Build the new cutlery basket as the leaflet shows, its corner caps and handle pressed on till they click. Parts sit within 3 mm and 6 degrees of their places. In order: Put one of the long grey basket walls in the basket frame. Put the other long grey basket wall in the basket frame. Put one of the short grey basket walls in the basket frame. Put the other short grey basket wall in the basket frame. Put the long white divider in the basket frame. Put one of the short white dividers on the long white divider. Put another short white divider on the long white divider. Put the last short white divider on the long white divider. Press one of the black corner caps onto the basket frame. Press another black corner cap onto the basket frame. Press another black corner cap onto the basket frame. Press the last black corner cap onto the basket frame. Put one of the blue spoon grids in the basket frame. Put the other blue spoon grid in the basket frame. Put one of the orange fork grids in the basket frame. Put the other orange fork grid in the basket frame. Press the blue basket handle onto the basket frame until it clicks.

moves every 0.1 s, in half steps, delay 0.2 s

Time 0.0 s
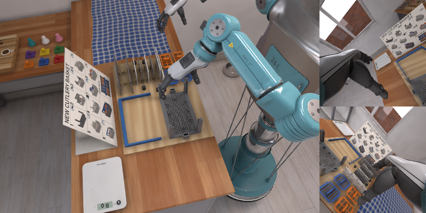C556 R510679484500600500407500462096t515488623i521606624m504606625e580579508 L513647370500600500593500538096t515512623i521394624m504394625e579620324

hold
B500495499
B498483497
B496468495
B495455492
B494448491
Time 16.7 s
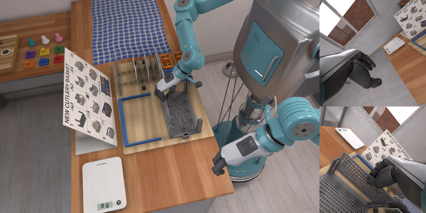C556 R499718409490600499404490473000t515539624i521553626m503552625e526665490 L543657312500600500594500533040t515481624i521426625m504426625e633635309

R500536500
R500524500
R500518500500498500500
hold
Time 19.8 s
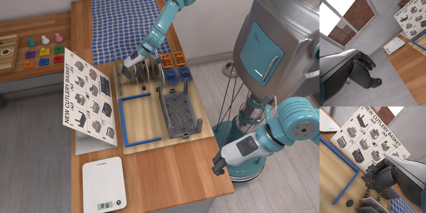C556 R457717450491600498403491477015t515532624i521562625m504561625e525656517 L543657312500600500594500533040t515481624i521426625m504426625e633635309

R432504567
R445508553
R459512539501502502500
R475514522
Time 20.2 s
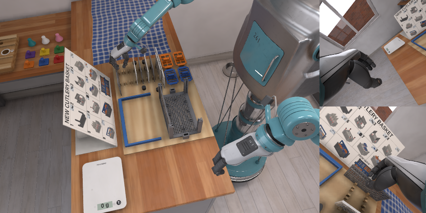C556 R441718465492600498403491478015t515532624i521562625m504561625e524656516 L543657312500600500594500533040t515481624i521426625m504426625e633635309

R487514512
R495512506
R498510501
hold
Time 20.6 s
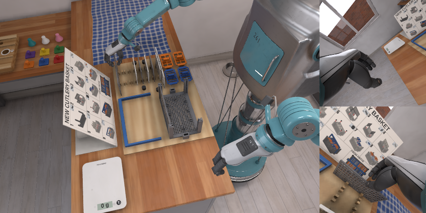C556 R437721470491600498403491478015t515532624i521562625m504561625e524658513 L543657311500600500594500533040t515481624i521426625m504426625e633635309

hold
hold
R498512501
R496526501499502498500
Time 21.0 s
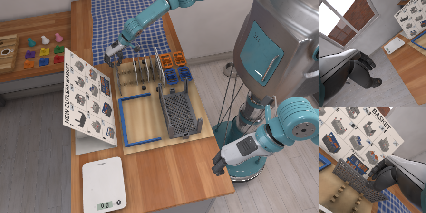C556 R436722469491600498403491478015t515532624i521562625m504561625e524658513 L543657312500600500594500533040t515481624i521426625m504426625e633635309

R496530499
R498526499
R498522501
R498516501
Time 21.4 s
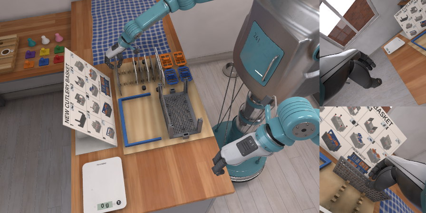C556 R436727469492600498403492479015t515532624i521562625m504561625e524661509 L543657311500600500594500533040t515481624i521426625m504426625e633635309

R498510501
R500506500
hold
hold
